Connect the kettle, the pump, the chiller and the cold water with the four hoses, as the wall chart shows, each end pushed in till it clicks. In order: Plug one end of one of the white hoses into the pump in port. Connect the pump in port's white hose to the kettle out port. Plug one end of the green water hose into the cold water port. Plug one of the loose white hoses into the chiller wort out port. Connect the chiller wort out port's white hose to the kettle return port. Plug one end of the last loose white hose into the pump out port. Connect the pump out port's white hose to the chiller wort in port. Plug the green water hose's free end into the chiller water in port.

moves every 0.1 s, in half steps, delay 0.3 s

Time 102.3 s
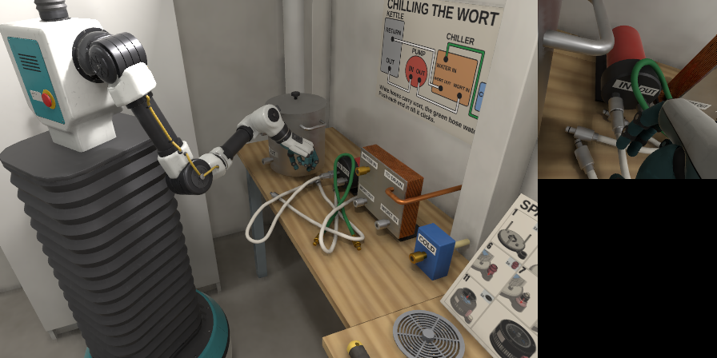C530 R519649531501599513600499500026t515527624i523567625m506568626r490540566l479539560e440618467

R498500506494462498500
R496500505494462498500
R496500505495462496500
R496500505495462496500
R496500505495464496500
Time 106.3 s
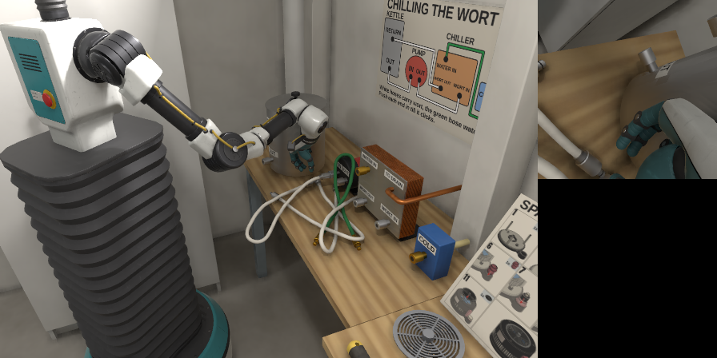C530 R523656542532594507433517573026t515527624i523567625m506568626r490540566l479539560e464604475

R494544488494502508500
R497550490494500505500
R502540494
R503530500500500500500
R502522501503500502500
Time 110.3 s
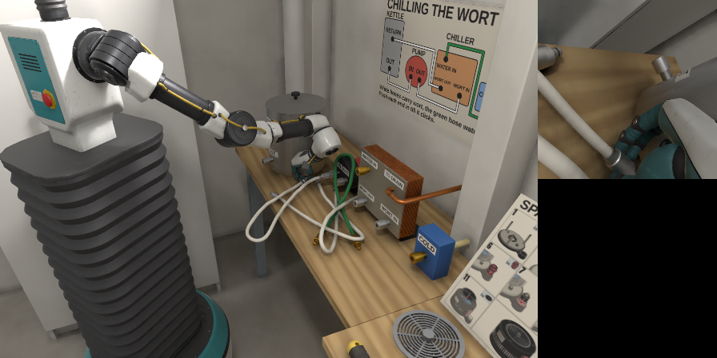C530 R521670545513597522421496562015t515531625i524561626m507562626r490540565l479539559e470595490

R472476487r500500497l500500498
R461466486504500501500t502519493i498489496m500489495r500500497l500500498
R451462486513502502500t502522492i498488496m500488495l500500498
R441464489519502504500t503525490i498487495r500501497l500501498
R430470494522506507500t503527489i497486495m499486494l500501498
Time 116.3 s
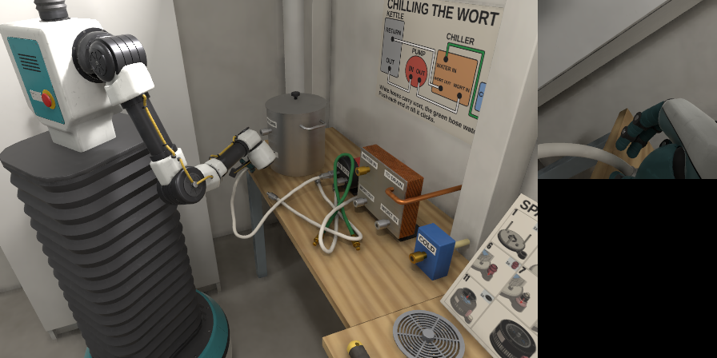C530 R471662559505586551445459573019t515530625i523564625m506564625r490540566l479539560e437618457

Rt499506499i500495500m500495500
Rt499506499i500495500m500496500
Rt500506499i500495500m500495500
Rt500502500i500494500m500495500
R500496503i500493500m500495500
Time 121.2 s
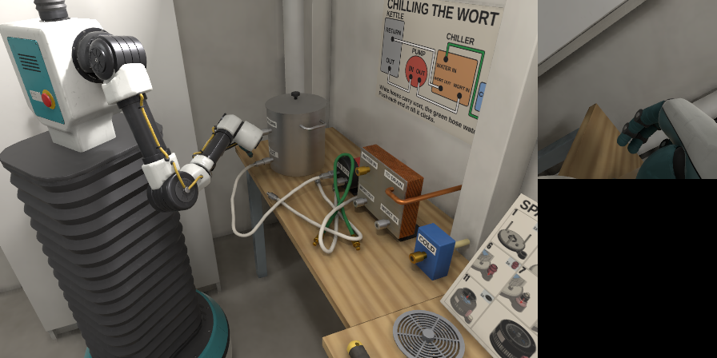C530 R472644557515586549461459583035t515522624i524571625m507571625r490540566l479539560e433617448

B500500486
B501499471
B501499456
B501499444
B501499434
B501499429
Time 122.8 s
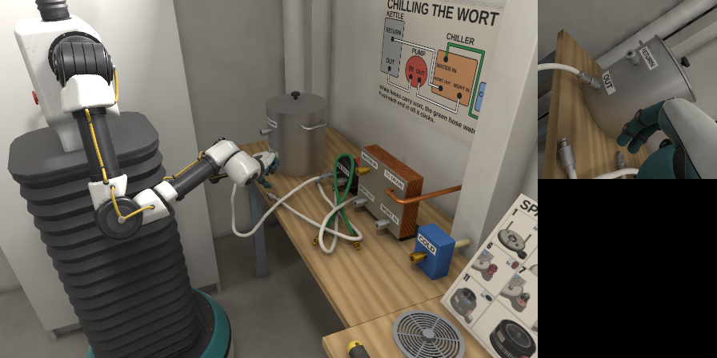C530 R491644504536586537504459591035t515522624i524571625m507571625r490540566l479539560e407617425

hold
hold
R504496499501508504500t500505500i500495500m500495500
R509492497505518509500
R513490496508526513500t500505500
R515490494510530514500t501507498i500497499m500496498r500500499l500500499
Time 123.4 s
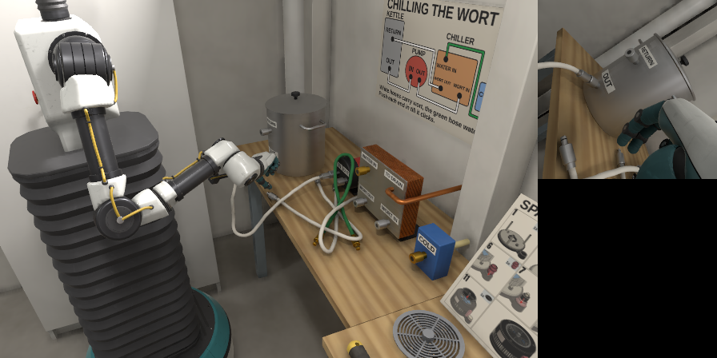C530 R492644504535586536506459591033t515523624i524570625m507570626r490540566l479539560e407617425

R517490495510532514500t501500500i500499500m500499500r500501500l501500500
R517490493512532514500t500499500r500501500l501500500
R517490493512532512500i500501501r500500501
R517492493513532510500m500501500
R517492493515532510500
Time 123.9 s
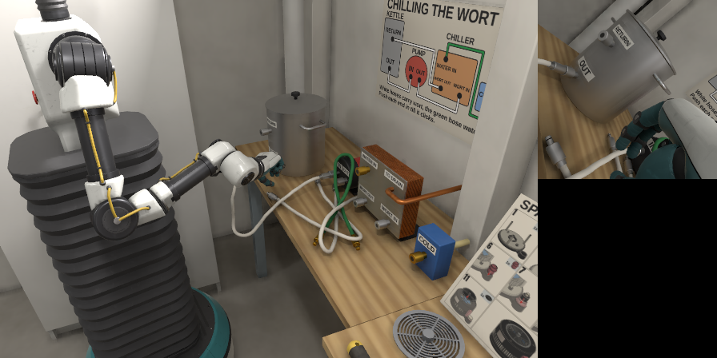C530 R496641502534587535535453581023t515528624i524566625m507566625r490541566l479539559e403618427

R519490493515532508500
R524490491515532508500
R528492492515530508500
R537492494513532508500
R547490495513532510500
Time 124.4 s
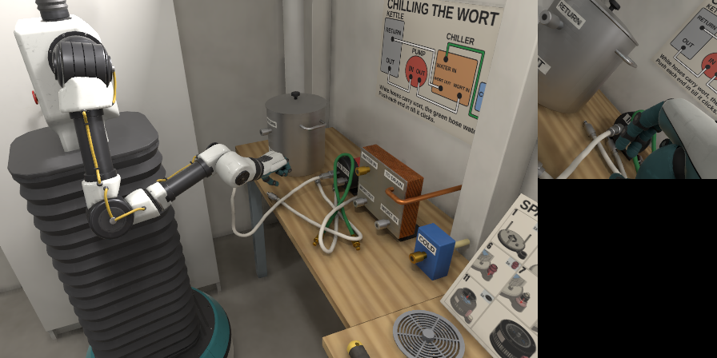C530 R501640499536586537558449563024t515527624i524566626m507567625r490540567l479539559e399620432

R555490494513532510500
R562490493512532512500
R568490494514532512500
R571490497514532512500
R568494502515532510500
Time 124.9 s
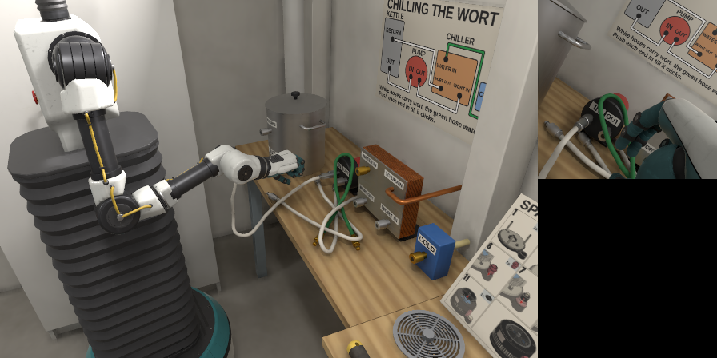C530 R513638497538584537577449537024t515527624i524566626m507567625r490540567l479539559e404621440

R564496508515532506500
R554502520518532503500
R542506531518532501500
R528510543519528497500
R519514549517526493500
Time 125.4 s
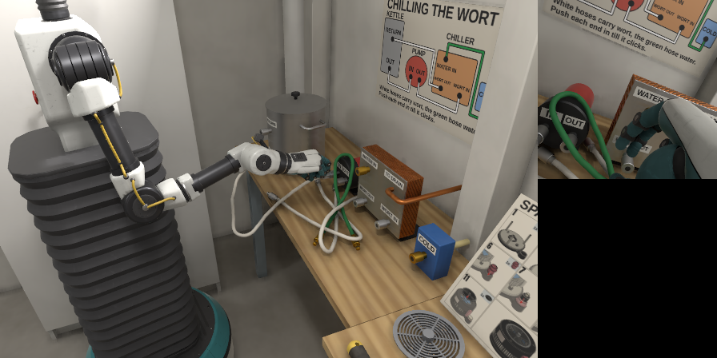C530 R531637497541583538588453506024t515527624i524566626m507567625r490540567l479539559e416621452

R508516552514524490500
R502514551512518490500
R498512550511516492500
R497514548511514492500
R497514548510514489500
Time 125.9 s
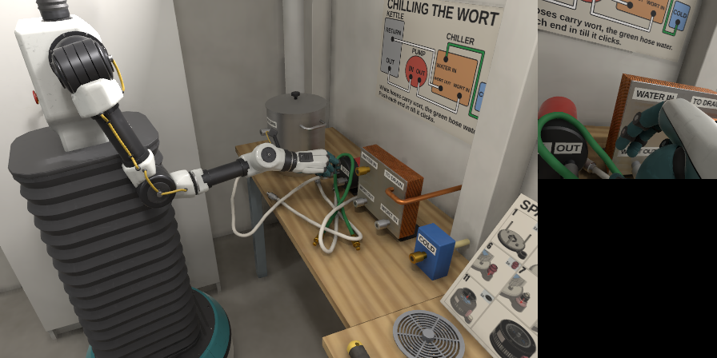C530 R537641509554575539584451478024t515527624i524566626m507567625r490540567l479539559e417620466

R496512542508512489500
R496504526
hold
hold
hold
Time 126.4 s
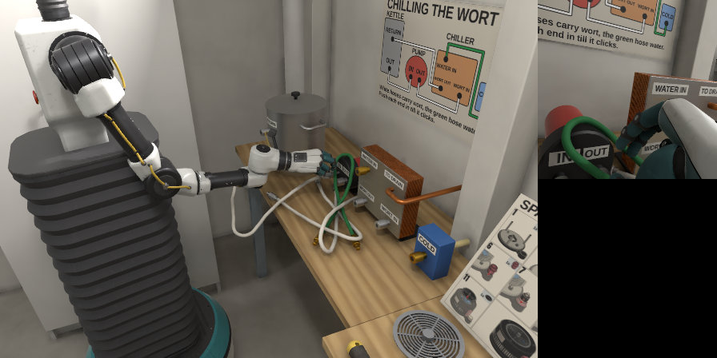C530 R537645520564567537577447464024t515527624i524566626m507567625r490540567l479539559e420618471

hold
hold
R496496499
R496496497
hold
hold
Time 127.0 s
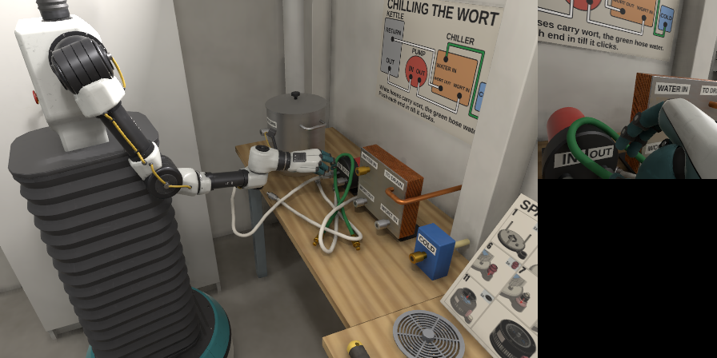C530 R537645520564567538577447464024t515527624i524566626m507567625r490540567l479539559e420618471

hold
R513512510
R525528520
R531532523
R528528518
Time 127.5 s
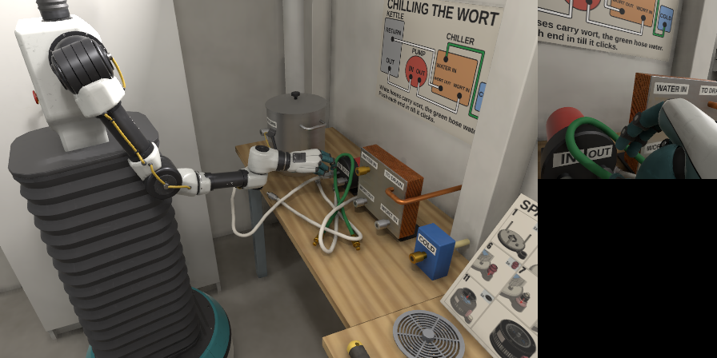C530 R539647521564567537576447464024t515527624i524566626m507567625r490540567l479539559e421618471

R522522514
R515516510
R507506507
hold
hold
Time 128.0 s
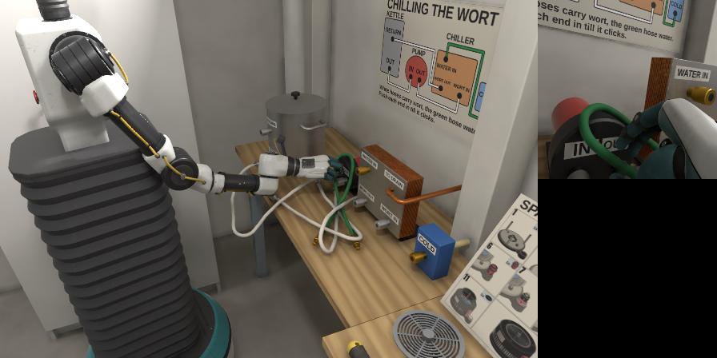C530 R545653525564567537576447464024t515527624i524566626m507567625r490540567l479539559e432613474

Rt500504500i500493499m500495500
hold
Ri500494500m500495500
Rt500503500i500496500m500495500
Rt500503500i500496500m500495500
Rt500503500i500495500m500495500
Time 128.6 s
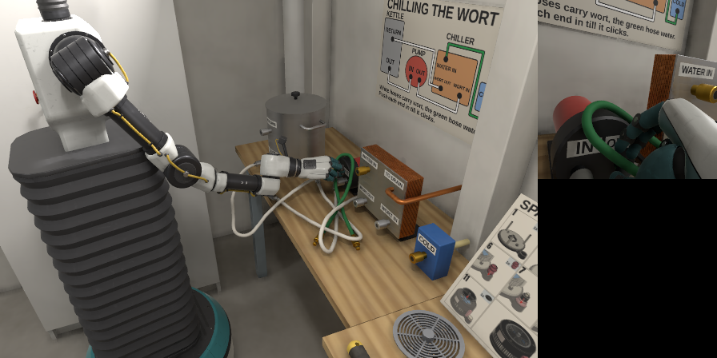C530 R546654526564567538577447464015t515531624i524560625m507562625r490540567l479539559e433613474

Rt500504500i500495500m500495500
Ri500494500m500495500
R498498502t500506500i500493500m500494500
Rt500502499i499492498m500493499
Ri499496499m499492499
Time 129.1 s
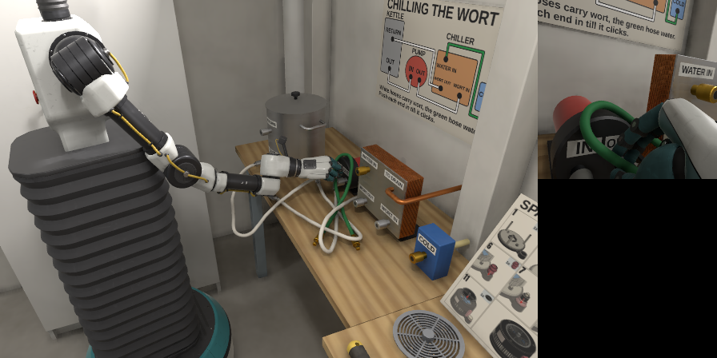C530 R546654525564567538577447464009t515532625i524555626m507556626r490540567l479539559e433613474

Rt500516496i498494498m499494497r500500499
Rt503531490i496489495m498490493r500500497l500500498
Rt503536487i495486494m498488491l500500497
Rt502526492i497489496m499491495r500500497
Rt502524493r500500497l501500497
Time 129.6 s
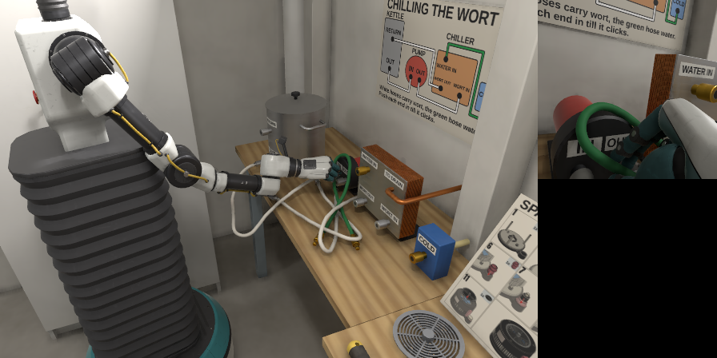C530 R546654526564567538577447464008t515528626i524550626m506551626r490540566l479539559e433613474

Rt502526492i501487495m497491495r500500497
Rt501524493i498489496r500500497l500500498
Rt501525492r500500497l500500498
R498496500m499490495l500500498
R496488499502500500500i496489496r500501497l500501498
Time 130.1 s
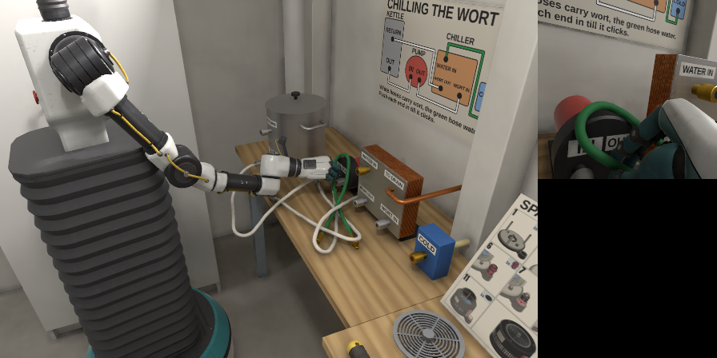C530 R546654526564567538577447464006t516530626i525551626m506552626r490540561l479539555e433613474

R492468497505498505500
R486448498507496507500l500501499
R484438498509494509500r500501499l500501499
R484436496509494509500t501528491i496487495m499489494
R484436496509494509500t501526491i497487495m499490494r500501499l500501499
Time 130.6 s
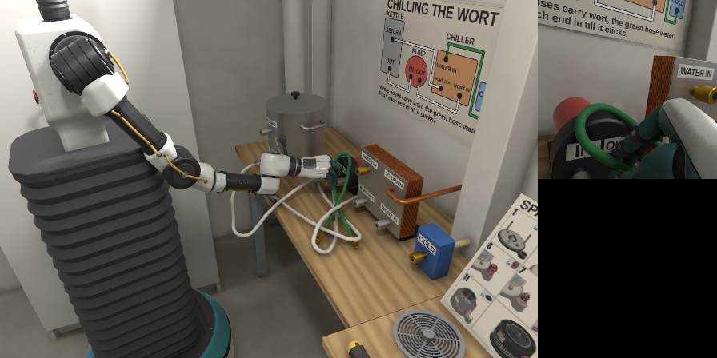C530 R545649525561568541579451463006t516530626i524552626m507551626r490541557l479540552e429615474

R484440498509494509500t502530489i496485494m498488493r499501499
R486444498507496509500t502533487i495483493m497487492
R488458498505496507500t502537485i494481492m497485491r500501499
R492478499
Rt501529489i495486494m500488493r500501499
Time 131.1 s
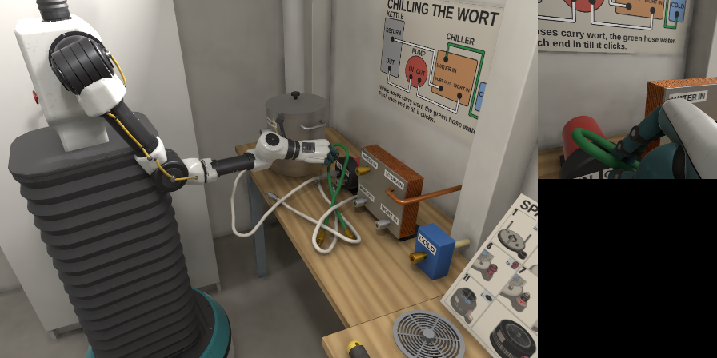C530 R541633524553569550585461464006t516531626i524552626m507551626r490542556l478542551e422616477

Rt501528490i495487495
R498496502t501532488i495485494m499487493
Rt502536486i494482493m496486492
Rt502539483i492482492m496483490
Rt502542480i490482491m496481488
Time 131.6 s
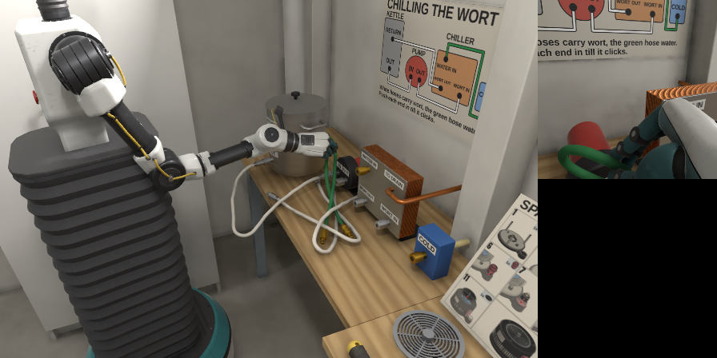C530 R540631524551569551586462465005t517531626i525552626m509551626r490543555l478542551e421616478

Rt503543479i492479490m497480488
hold
hold
hold
R494472489504498503500
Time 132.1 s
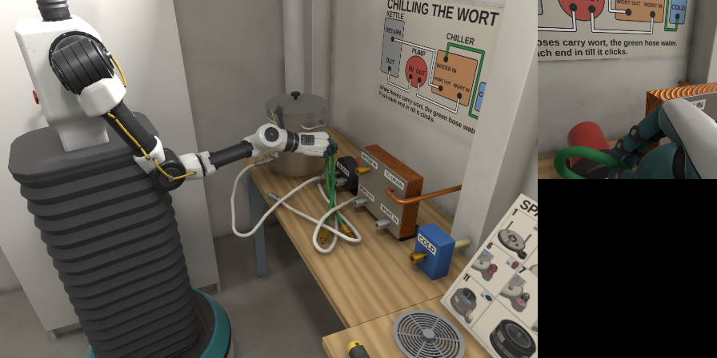C530 R540631524552569551586462464005t517532626i525552626m507551626r490543555l478542551e421616478

R489446476509496507500
R486430470511494510500
R485430467510492512500
R487430468510492512500
R487430468511494510500
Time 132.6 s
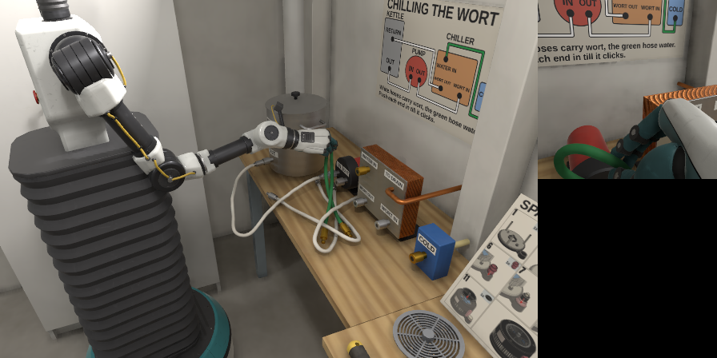C530 R539624521548568555587467465005t517532626i525553626m507551626r490543555l478542551e421617476

R485428465511496510500
R485430463509496509500
R486430461509498507500
R486432459509500505500
R486434457509502505500i492477489
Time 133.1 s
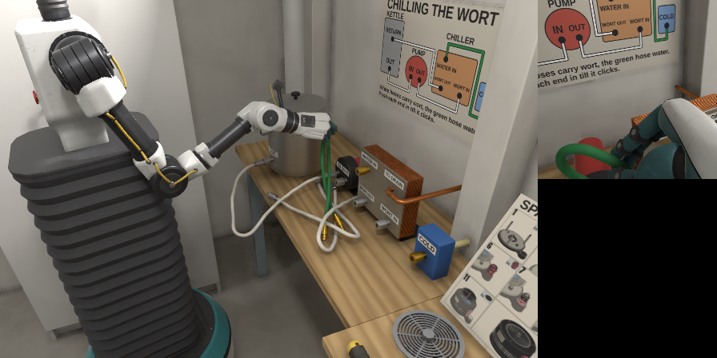C530 R535607512539566564592479467005t517532625i525553626m507551626r490543555l478542551e426617467

R487436455510504503500
R487436453510506503500
R485438453508506503500
R485438453508506501500
R487442453508506501500
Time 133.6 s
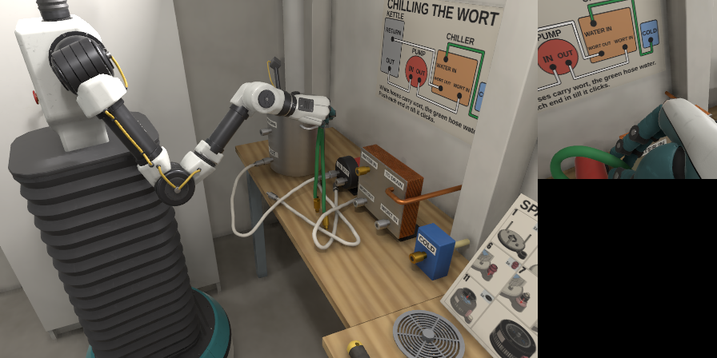C530 R532590501537562569592486464005t517532626i526552626m507552627r490543555l478542551e434615452

R488446458508506501500
R489454466508504501500
R493472481
hold
R497496504
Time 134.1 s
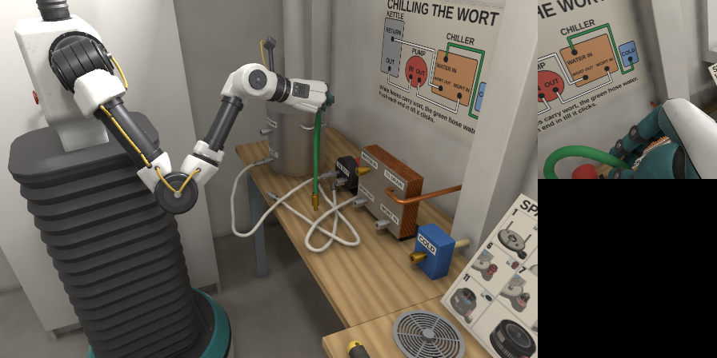C530 R529575488540557572590491457005t517532626i526552626m507552627r490543555l478542551e440607432

hold
hold
hold
hold
hold
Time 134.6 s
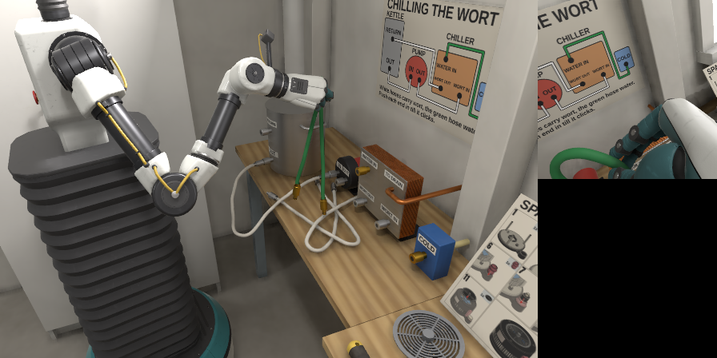C530 R529574487540557572590491457005t517532626i526552626m507552627r490543555l478542551e440606430

hold
hold
hold
hold
hold
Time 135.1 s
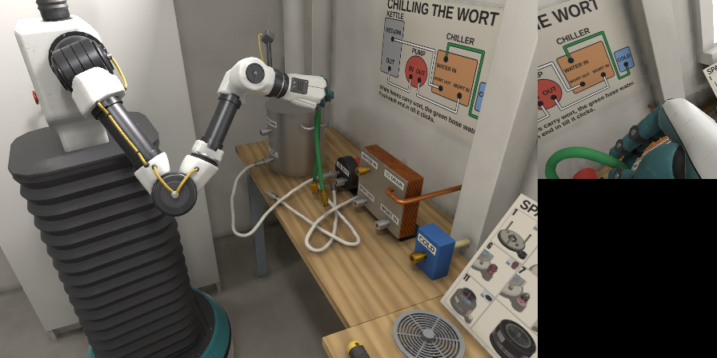C530 R529574487540557572590491457005t517532626i526552626m507552627r490543555l478542551e440606429

hold
hold
hold
hold
hold
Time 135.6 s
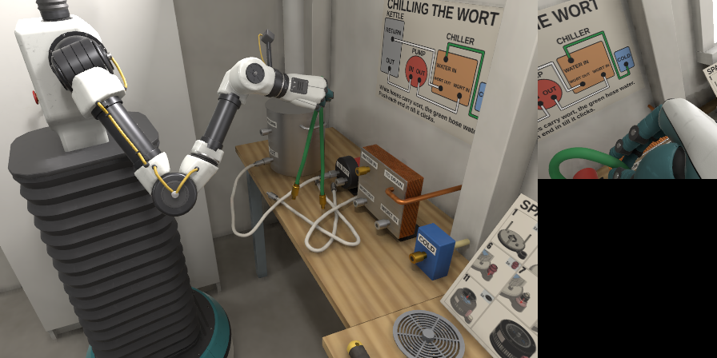C530 R529574487540557572590491457005t517532626i526552626m507552627r490543555l478542551e440606429

hold
hold
hold
hold
hold
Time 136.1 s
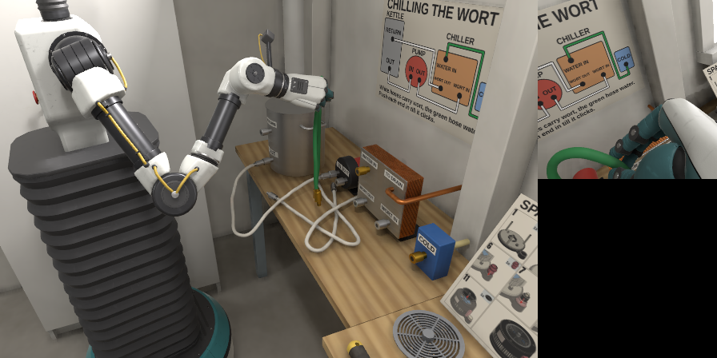C530 R529574487540557572590491457005t517532626i526552626m507552627r490543555l478542551e440606429

hold
hold
hold
hold
hold
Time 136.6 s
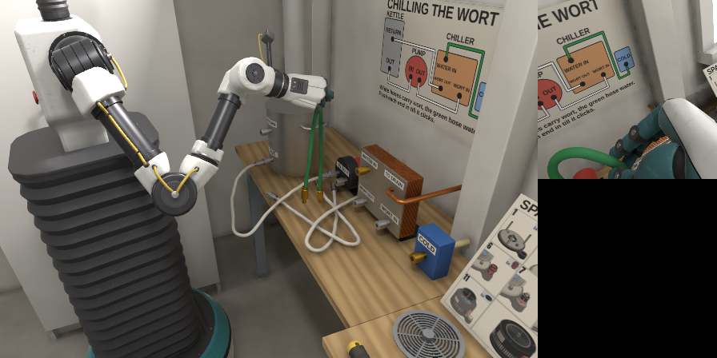C530 R529574487540557572590491457005t517532626i526552626m507552627r490543555l478542551e440606429

hold
hold
hold
hold
hold
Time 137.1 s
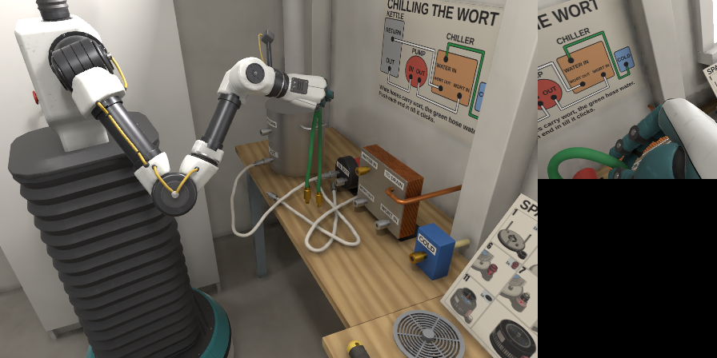C530 R529574487540557572590491457005t517532626i526552626m507552627r490543555l478542551e440606429

hold
hold
hold
hold
hold
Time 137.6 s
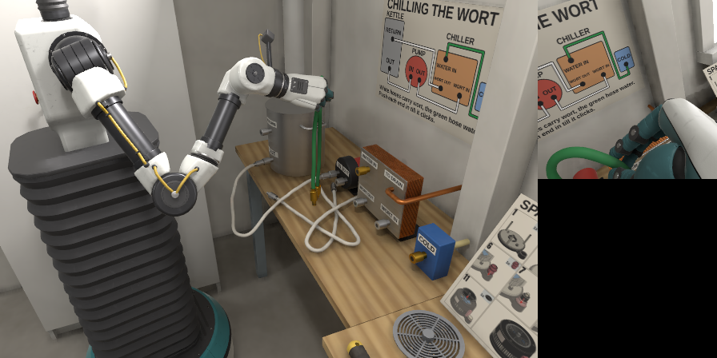C530 R529574487540557572590491457005t517532626i526552626m507552627r490543555l478542551e440606429

hold
hold
hold
hold
hold
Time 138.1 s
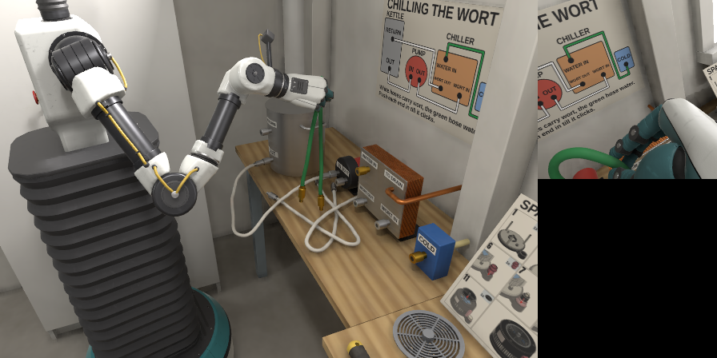C530 R529574487540557572590491457005t517532626i526552626m507552627r490543555l478542551e440606429

hold
hold
hold
hold
hold
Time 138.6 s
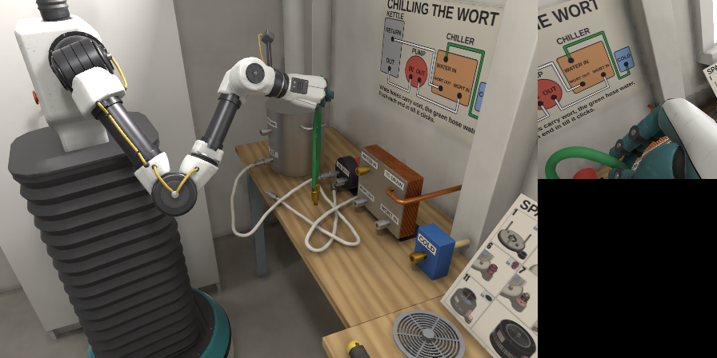C530 R529574487540557572590491457005t517532626i526552626m507552627r490543555l478542551e440606429

hold
hold
hold
hold
hold
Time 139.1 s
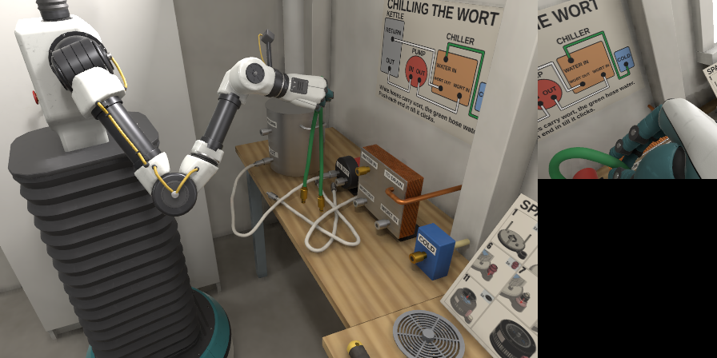C530 R529574487540557572590491457005t517532626i526552626m507552627r490543555l478542551e440606429

hold
hold
hold
hold
hold
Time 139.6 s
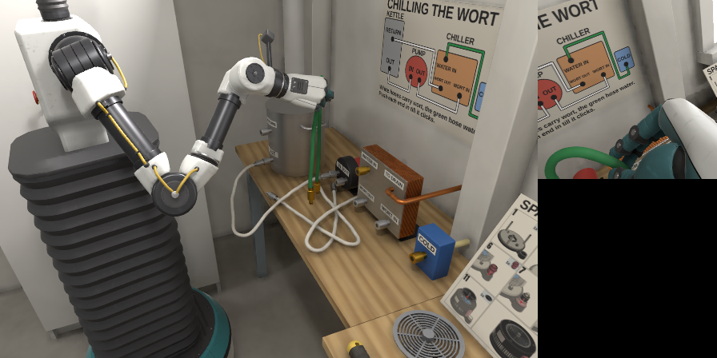C530 R529574487540557572590491457005t517532626i526552626m507552627r490543555l478542551e440606429

hold
hold
hold
hold
hold
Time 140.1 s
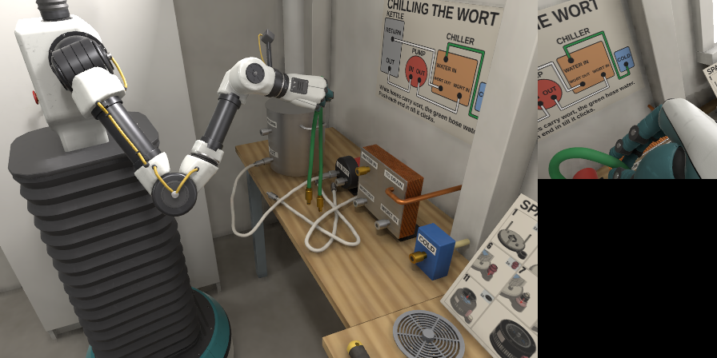C530 R529574487540557572590491457005t517532626i526552626m507552627r490543555l478542551e440606429

hold
hold
hold
hold
hold
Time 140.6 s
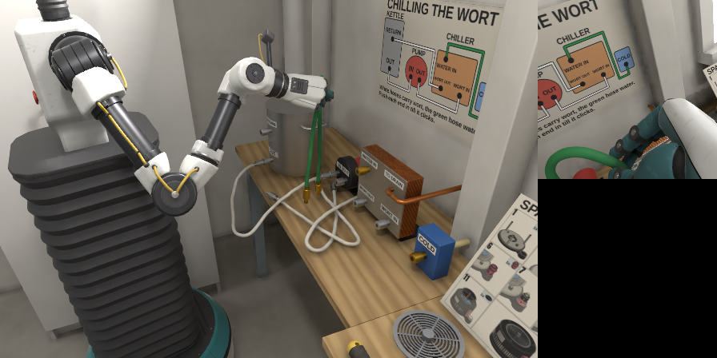C530 R529574487540557572590491457005t517532626i526552626m507552627r490543555l478542551e440606429

hold
hold
hold
hold
hold
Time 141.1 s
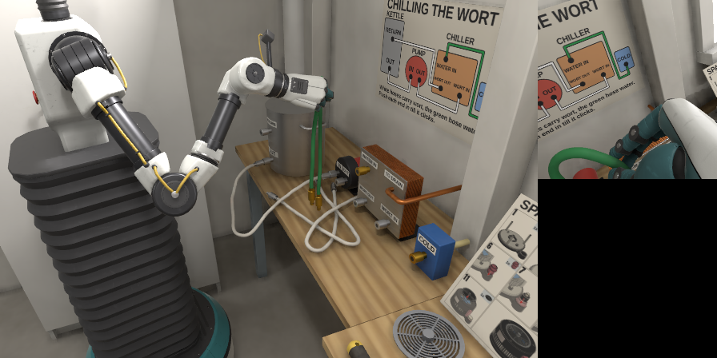C530 R529574487540557572590491457005t517532626i526552626m507552627r490543555l478542551e440606429

hold
hold
hold
hold
hold
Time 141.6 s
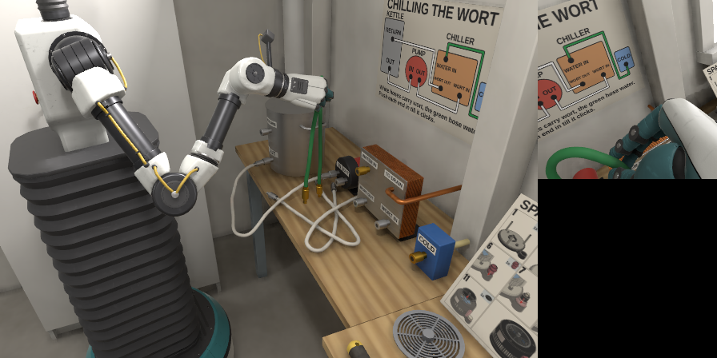C530 R529574487540557572590491457005t517532626i526552626m507552627r490543555l478542551e440606429

hold
hold
hold
hold
hold
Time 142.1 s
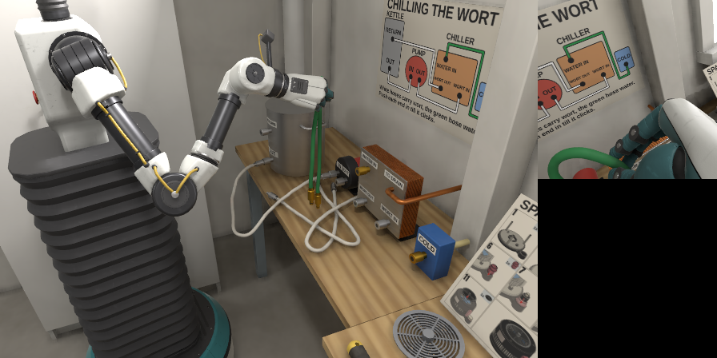C530 R529574487540557572590491457005t517532626i526552626m507552627r490543555l478542551e440606429

hold
hold
hold
hold
hold
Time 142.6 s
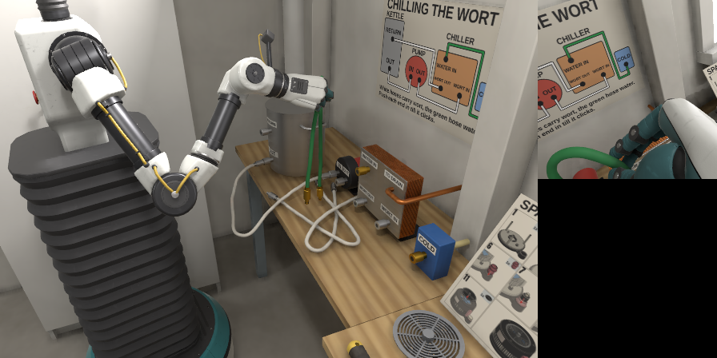C530 R529574487540557572590491457005t517532626i526552626m507552627r490543555l478542551e440606429

hold
hold
hold
hold
hold
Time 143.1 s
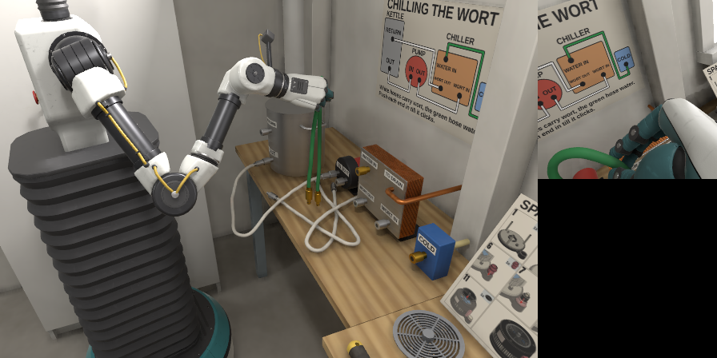C530 R529574487540557572590491457005t517532626i526552626m507552627r490543555l478542551e440606429

hold
hold
hold
hold
hold
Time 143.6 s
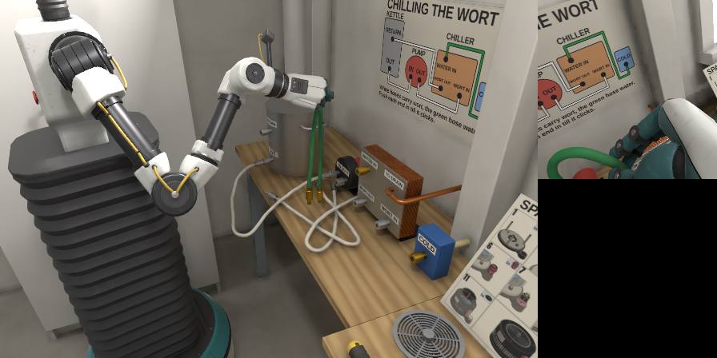C530 R529574487540557572590491457005t517532626i526552626m507552627r490543555l478542551e440606429

hold
hold
hold
hold
hold
